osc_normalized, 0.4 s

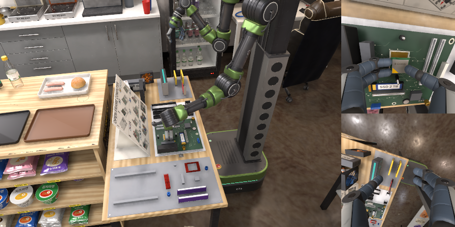R 392 -316 294, 0 0 -100, -91 -41 0, 65, tips 0 -42 145, 12 40 146, -12 40 146. L 523 315 35, 3 -12 -99, 1 -99 12, 24, tips 0 21 129, 12 -20 131, -12 -20 130. Base. Camera 577 1327 1068, -6 -75 -65, -99 11 -4

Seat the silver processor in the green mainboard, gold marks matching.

[0.000, 0.000, 0.000, 0.000, 0.000, 0.000, -0.04, 0.000, 0.000, 0.000, 0.000, 0.000, 0.000, 0.000, 0.000, 0.000, 0.021, -0.008, -0.020, 0.227, -0.006, -0.011, 0.86, 0.000, 0.000, 0.000, 0.000, 0.000, 0.000, 0.000, 0.000, 0.000, 0.000, 0.000, 0.000]
